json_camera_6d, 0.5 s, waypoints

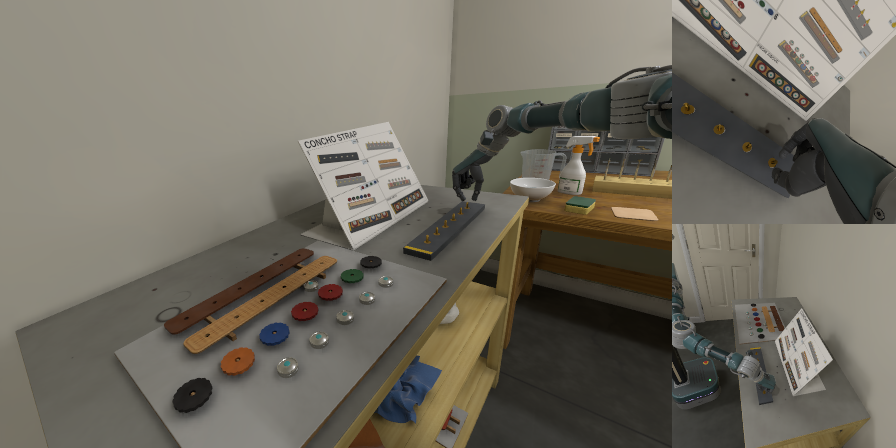R 392 -81 914, 20 94 27, -73 -4 68, 7, tips 15 31 124, 16 63 125, 6 45 73, -10 42 64, -22 39 59. Base. Camera 352, -9 -92 -37
{"arm": {"position": [0.392, -0.081, 0.914], "rotation": [-0.648, 0.337, -0.683, -0.735, -0.042, 0.677], "gripper": 0.007, "thumb": [0.015, 0.031, 0.124], "index": [0.016, 0.063, 0.125], "middle": [0.006, 0.045, 0.073], "ring": [-0.010, 0.042, 0.064], "little": [-0.022, 0.039, 0.059]}, "base": [0.000, 0.000, 0.000]}

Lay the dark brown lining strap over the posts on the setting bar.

{"arm": {"position": [0.395, -0.105, 0.899], "rotation": [-0.648, 0.331, -0.686, -0.757, -0.179, 0.629], "gripper": 0.007, "thumb": [0.016, 0.031, 0.124], "index": [0.015, 0.063, 0.125], "middle": [0.006, 0.044, 0.074], "ring": [-0.010, 0.040, 0.066], "little": [-0.021, 0.039, 0.058]}, "base": [0.000, 0.000, 0.000]}
